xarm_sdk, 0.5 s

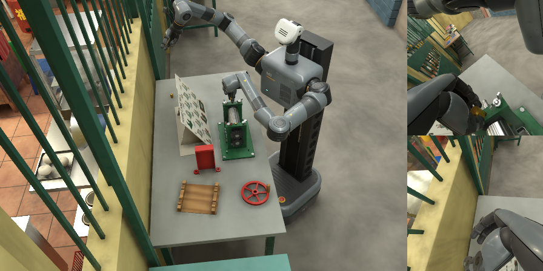R 444 -544 493, 79 3 -61, -46 -62 -64, 34, tips 17 21 123, 26 72 124, 6 72 124, -13 40 67. L 275 -197 237, 0 0 -100, 57 82 0, 12, tips 17 -30 123, 25 -60 125, 6 -57 125, -14 -43 57. Base. Camera 1243 942 1547, -38 -57 -73, -78 62 -9
right.set_servo_cartesian([443.6, -543.9, 493.4, -133.6, -28.4, -63.5])
right.set_gripper_position(303)
right.move_thumb(16.8, 21.4, 123.1)
right.move_index(25.8, 72.2, 124.2)
right.move_middle(5.6, 72.2, 124.2)
right.move_ring(-13.1, 40.3, 66.6)
left.set_servo_cartesian([275.4, -197.2, 237.0, -179.7, 0.1, 145.2])
left.set_gripper_position(103)
left.move_thumb(17.0, -30.3, 123.3)
left.move_index(24.7, -60.0, 124.7)
left.move_middle(5.6, -56.8, 124.9)
left.move_ring(-13.6, -43.2, 56.5)
base.move(0.0, 0.0, 0.0)

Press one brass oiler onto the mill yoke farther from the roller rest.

right.set_servo_cartesian([439.1, -567.8, 467.7, -126.4, -15.1, -81.2])
right.set_gripper_position(304)
right.move_thumb(16.9, 21.3, 123.1)
right.move_index(25.7, 72.3, 124.2)
right.move_ring(-13.3, 40.3, 66.2)
left.set_servo_cartesian([275.5, -197.4, 236.9, -179.7, 0.1, 145.2])
left.set_gripper_position(0)
left.move_thumb(18.7, -43.0, 119.4)
left.move_index(23.7, -53.2, 122.5)
left.move_middle(5.6, -51.2, 122.6)
left.move_ring(-13.5, -43.3, 56.6)
